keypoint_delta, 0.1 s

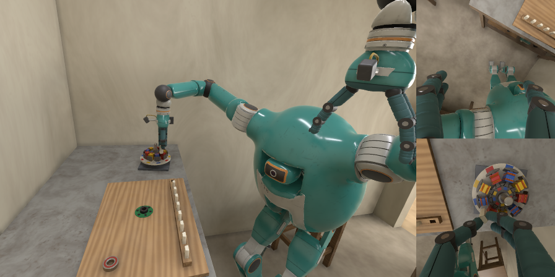R -180 366 880, 0 100 0, -21 -1 98, 8, tips 0 -13 146, 12 8 146, -12 16 147. L 279 106 353, 0 100 0, -60 0 80, 126, tips 0 75 145, 12 -74 147, -12 -74 147. Base. Camera 1286, 3 34 94, 100 -8 0

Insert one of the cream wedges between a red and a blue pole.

R500515500499500504501500496t500501500i500498499m500500500 L500500500 B500500500
